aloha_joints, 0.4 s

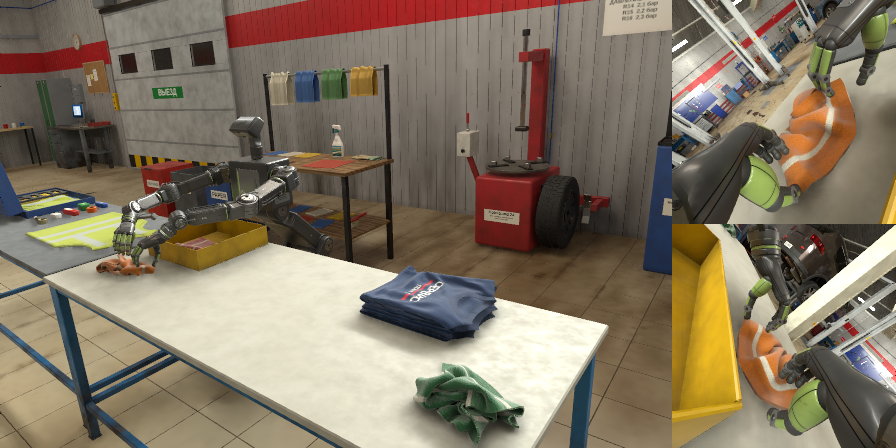R joints 76 27 -74 53 100 -36 -42, 720 -125 50, 35 15 -92, 58 74 35, 44, tips 15 17 125, 21 77 125, 4 77 125, -12 77 121, -28 79 109. L joints 79 10 -73 38 80 -39 -12, 744 53 43, 21 -14 -97, -81 53 -25, 44, tips 15 -17 125, 21 -76 125, 4 -76 125, -12 -78 122, -27 -79 109. Torso joints 308. Base. Camera 1745 1848 729, -75 -60 -29, -61 79 -6
[1.376, 0.180, -1.266, 0.659, 1.402, -0.687, -0.207, 0.46, 0.015, -0.017, 0.125, 0.021, -0.076, 0.125, 0.004, -0.076, 0.125, -0.012, -0.078, 0.122, -0.027, -0.079, 0.109, 1.334, 0.469, -1.297, 0.928, 1.751, -0.629, -0.741, 0.46, 0.015, 0.017, 0.125, 0.021, 0.077, 0.125, 0.004, 0.077, 0.125, -0.012, 0.077, 0.121, -0.028, 0.079, 0.109, 0.308, 0.000, 0.000, 0.000]

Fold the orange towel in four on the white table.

[1.359, 0.173, -1.262, 0.645, 1.402, -0.672, -0.223, 0.47, 0.015, -0.017, 0.125, 0.021, -0.077, 0.125, 0.004, -0.076, 0.125, -0.012, -0.078, 0.122, -0.027, -0.079, 0.109, 1.329, 0.456, -1.317, 0.891, 1.799, -0.612, -0.791, 0.47, 0.015, 0.017, 0.125, 0.021, 0.077, 0.125, 0.004, 0.076, 0.125, -0.013, 0.077, 0.121, -0.028, 0.079, 0.109, 0.307, 0.000, 0.000, 0.000]
